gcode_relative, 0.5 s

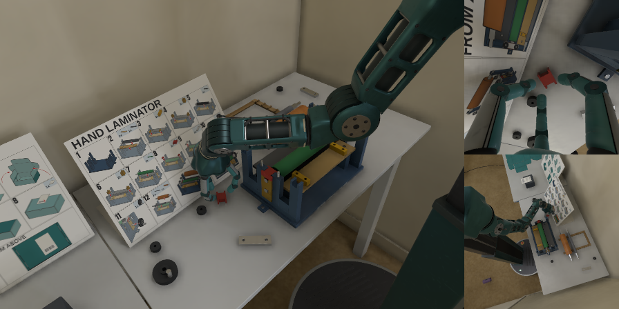R 331 365 41, 0 0 -100, -97 -23 0, 37, tips 0 -20 152, 35 20 152, -18 10 153. Base. Camera -253 528 695, 70 -27 -66, -41 -91 -7

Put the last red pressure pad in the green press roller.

G91 G1 X1.4 Y-0.3 Z-17.1 A0.0 B0.0 C0.0 S37.2
